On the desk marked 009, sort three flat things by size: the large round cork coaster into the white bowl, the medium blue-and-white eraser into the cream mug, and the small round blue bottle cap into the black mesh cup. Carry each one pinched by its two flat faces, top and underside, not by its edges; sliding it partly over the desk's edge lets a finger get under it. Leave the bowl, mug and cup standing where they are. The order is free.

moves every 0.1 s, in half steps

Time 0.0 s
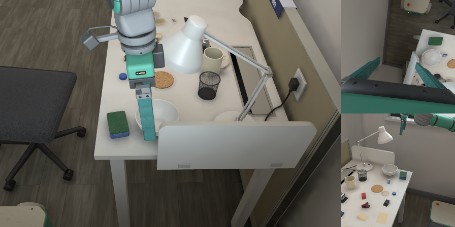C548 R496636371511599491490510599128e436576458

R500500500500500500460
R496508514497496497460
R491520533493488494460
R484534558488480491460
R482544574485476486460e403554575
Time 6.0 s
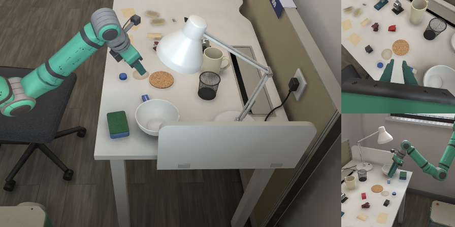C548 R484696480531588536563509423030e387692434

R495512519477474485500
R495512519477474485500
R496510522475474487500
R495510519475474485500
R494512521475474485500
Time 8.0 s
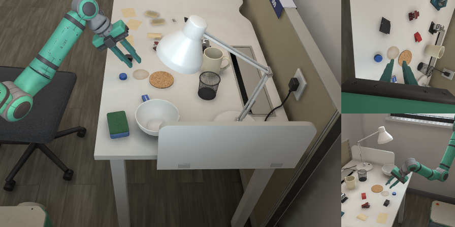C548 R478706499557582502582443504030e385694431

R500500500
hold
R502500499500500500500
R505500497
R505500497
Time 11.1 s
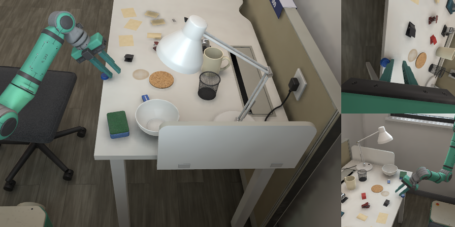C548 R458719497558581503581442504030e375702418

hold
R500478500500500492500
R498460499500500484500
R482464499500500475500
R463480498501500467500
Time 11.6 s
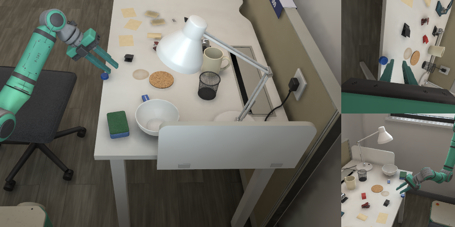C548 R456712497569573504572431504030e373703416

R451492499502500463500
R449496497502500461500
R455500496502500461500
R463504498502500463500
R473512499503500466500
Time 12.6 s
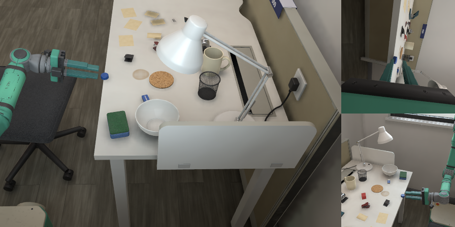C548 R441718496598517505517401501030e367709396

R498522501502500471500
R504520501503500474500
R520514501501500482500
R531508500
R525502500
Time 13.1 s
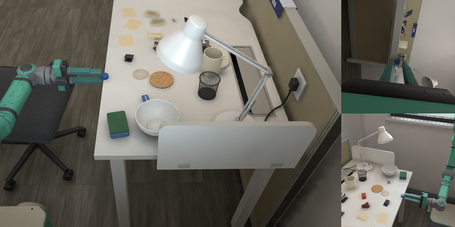C548 R445722497600500505500400500030e367708397

hold
hold
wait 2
R500500500500500500479
hold
hold
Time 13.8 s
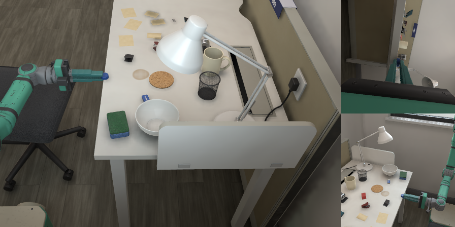C548 R446722497600500505500400500012e367708397

hold
hold
R500500500500500500496
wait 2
R500476500
R502454499499500502500
R526444503499500510500
R554444506499498518500
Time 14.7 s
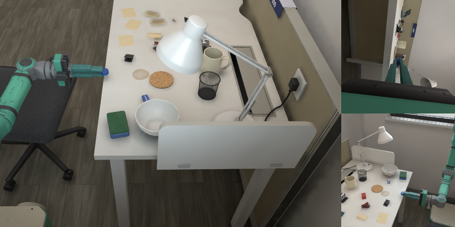C548 R448715497600503505503400501012e368708397

R578450509499498527500
R591458508495498532500
R597460510495496534500
R595460509497496534500e518484557
R595462509497498534500
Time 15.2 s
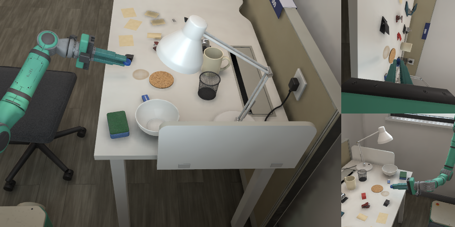C548 R471703499595532506531405504012e372706407

R593464509497498534500
R598468499496496536500
R597472493496496536500
R598476489496496536500
R597478487496498536500
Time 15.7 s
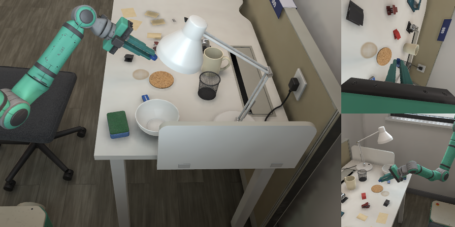C548 R497695499579561507560421508012e385696428

R595482478496498538500e576432579
R594486474496496538500
R593490471496496538500
R592492467496498536500
R590494464496498536500
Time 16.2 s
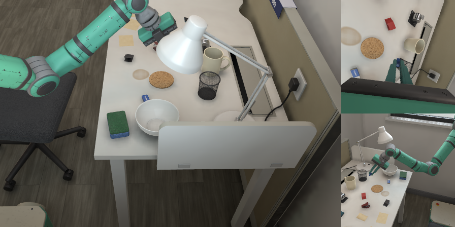C548 R522692492553585506584447513012e410675445

R590496458496498536500
R586498457496498536500e614390506
R579500459497498532500
R562500469497498526500
R542500476499498518500
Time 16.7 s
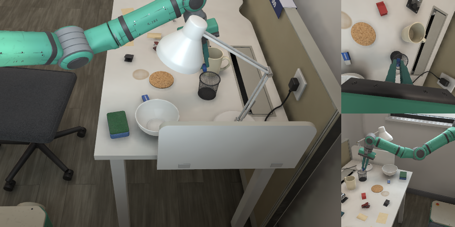C548 R543691481524597503596476516012e439647444

R520500489
R507500496
hold
hold
hold
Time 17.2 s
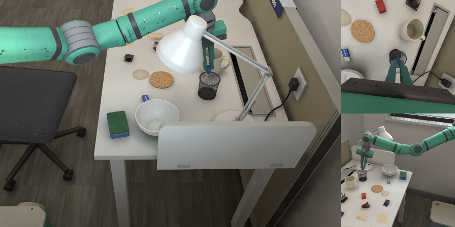C548 R546691480521598504596479516012e443643443

R503522497
R508544494
R514560495
R515560500500500500500
R514562504
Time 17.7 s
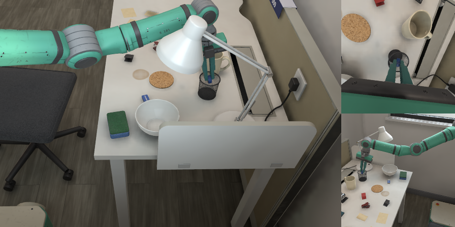C548 R548704479520598503597480516012e445644440

R512558503
R512552501
R510542503
R506524502
hold
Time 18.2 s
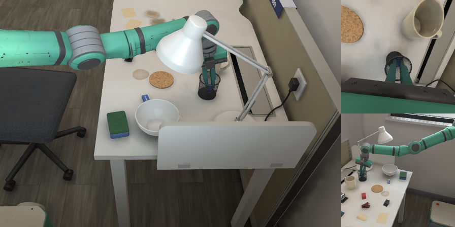C548 R551715480521598503596479516012e448642437

hold
hold
R500500500500500500510
R500500500500500500506
hold
hold
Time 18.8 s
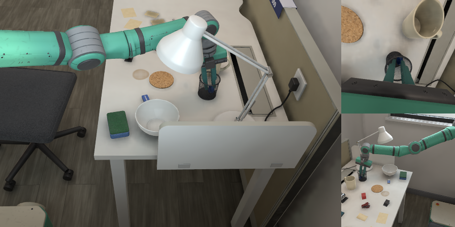C548 R551715480521598504596479516018e448643437

hold
hold
R494474498
R488446497
R484424498e477506525
R478418498500502500500
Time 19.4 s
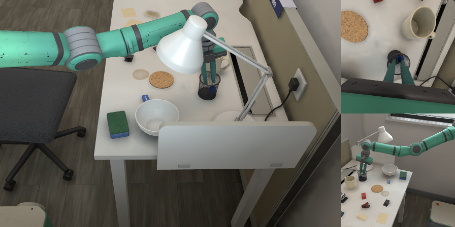C548 R549705479521598504596479516018e445645439

R453432506500508494500
R427454509497514487500
R406474512496520482500
R398482508497524481500
R395500497498524479500e389592505
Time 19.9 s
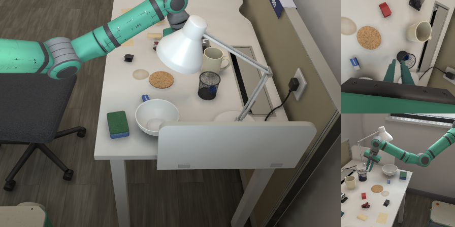C548 R529693481533594500594467503018e424663447

R398514479498526479500
R403528459498526479500
R413538445498524479500
R424546438497522481500
R432550436496520482500
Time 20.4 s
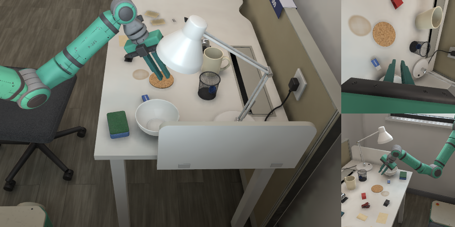C548 R505700471550586490584449484018e397688436

R449544445497518487500
R464532457498512491500
R482518476499508496500
R492508490
hold
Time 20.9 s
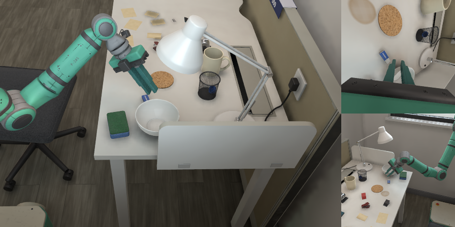C548 R496707462556581484578442477018e388697424

hold
hold
hold
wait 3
R500524500500498500512
R500546500e488510484
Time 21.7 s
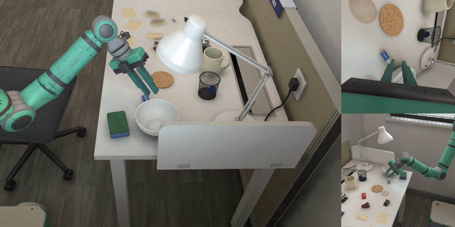C548 R496710462555582484579442477030e388698424

R501552498
R498542501500498500500
R491526502500490500500
R481508503500482500500
R473506501500478500500
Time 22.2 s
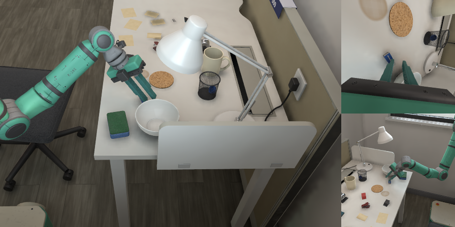C548 R494717462557581489580442484030e385701418

R468506502500474500500
R468506504499474502500
R468506504499474502500
R466506503499472502500
R465506501500472500500
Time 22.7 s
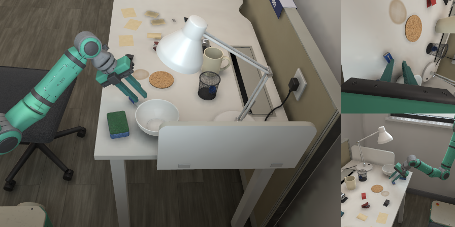C548 R485717463558581503581442504030e380705407

R466506503500472500500
R466506503499474502500
R464506503499474502500
R464506503499472502500
R464506503499472502500
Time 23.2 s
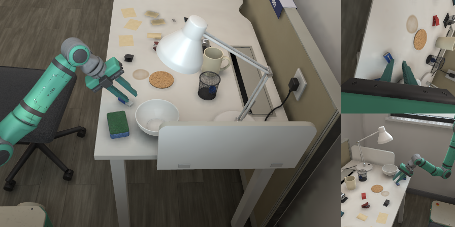C548 R476717464556581517578442523030e377708395

R464506503499472502500
R464506505499472502500
R464506505499472502500
R464506503499474502500
R462506502499474502500
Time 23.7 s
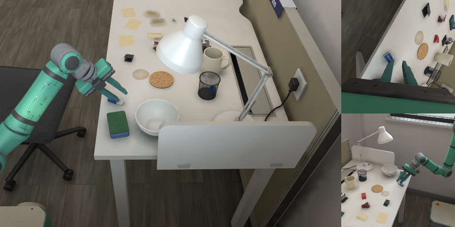C548 R467717465550581529570442541030e374710386

R462506502500472500500
R462506502500472500500
R464506503499472502500
R464506503499474502500
R470506502499478502500
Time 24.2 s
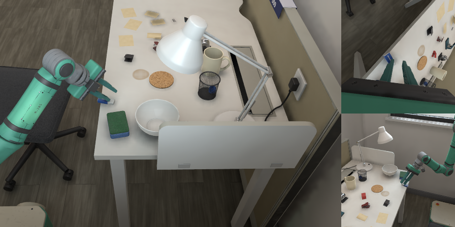C548 R457717466542581541558442557029e372710377

R475506500499482502500
R485506500499488502500
hold
hold
R498492499502504494500
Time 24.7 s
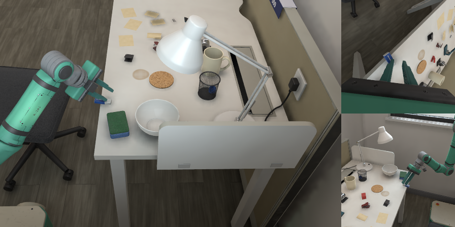C548 R455717466539581543555442560030e371710375

R494478498505510489500
R486476498509516482500e491498448
R476482498511520476500
R468490497511520474500
R465494499513520475500
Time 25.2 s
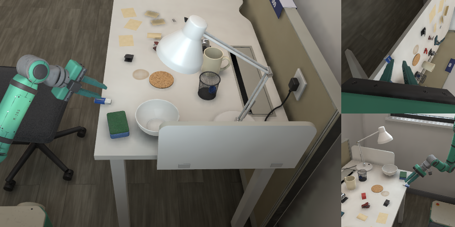C548 R449713465560568541551427546030e367709361

R467496499514522473500
R468498497514522473500
R469500498514520473500
R476506496511520474500
R489508495511520476500
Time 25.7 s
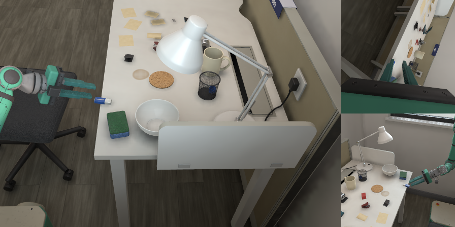C548 R441713465582546535538412528030e365707349

R493512494513520476500
R497514495513520476500
R499516498510520478500
R499516498510518478500
R495516497510518478500
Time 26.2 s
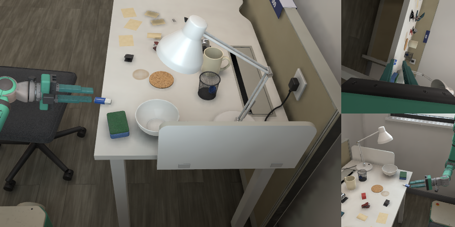C548 R441717464594525523522403513030e364707351

R495516497510518478500
R494516498510518478500
R495516495510518480500
R499516496510518480500
R513512497509514484500
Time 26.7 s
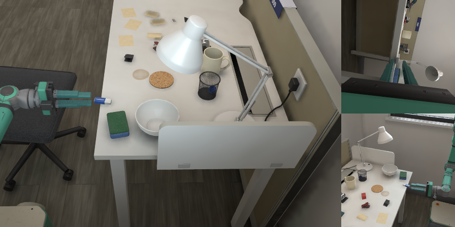C548 R440721463600504508503400502030e364709359

R529508502505510489500
R537504500
R535502501
R523502500500500500500
hold
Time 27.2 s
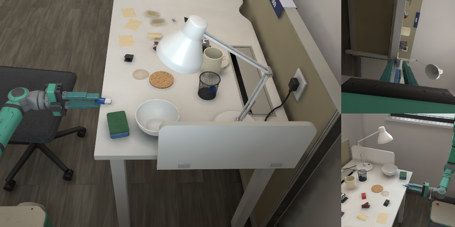C548 R447722463600500505500400500030e365709364

hold
hold
R500498500500500500478
hold
R500500500
hold
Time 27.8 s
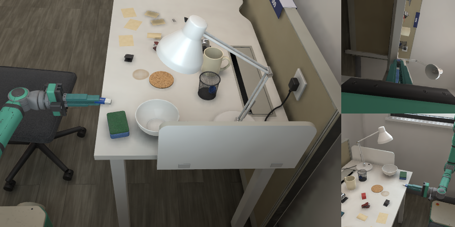C548 R447722463600500505500400500011e365709364

hold
R500500500500500500497
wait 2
R498476499
R501452502499498502500
R524440513497496510500
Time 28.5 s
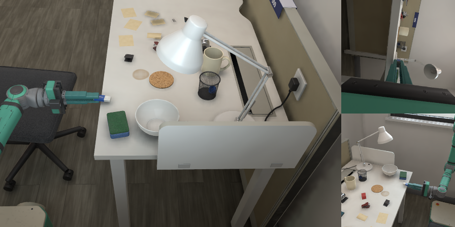C548 R447717463600500506500400500011e365709363

R551438524496492515500
R574442534492490521500
R585446539492488523500
R588448542491486525500
R588450542491486525500
